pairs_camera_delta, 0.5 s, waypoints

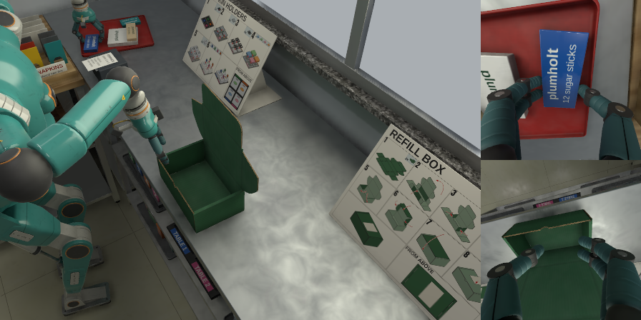R -206 -25 1094, 22 61 76, -37 -67 64, 52, tips 0 -35 145, 12 35 146, -12 34 147. L -633 -517 1788, -1 60 80, -99 12 -10, 53, tips 0 35 146, 12 -35 147, -12 -36 147. Base. Camera 948, 0 -70 -72

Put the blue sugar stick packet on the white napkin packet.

R: position x=+0 y=+0 z=+0 grip=+1 thumb thumb_x=+0 thumb_y=+0 thumb_z=+0 index index_x=+0 index_y=+0 index_z=+1 middle middle_x=+0 middle_y=+0 middle_z=-1 | L: position x=+56 y=-53 z=-9 rotation rx=+0.7 ry=-0.2 rz=+0.2 grip=-21 thumb thumb_x=+0 thumb_y=-16 thumb_z=-4 index index_x=+0 index_y=+10 index_z=-2 middle middle_x=+0 middle_y=+12 middle_z=-2 | base forward=+0 left=+0 turn_left=+0.0
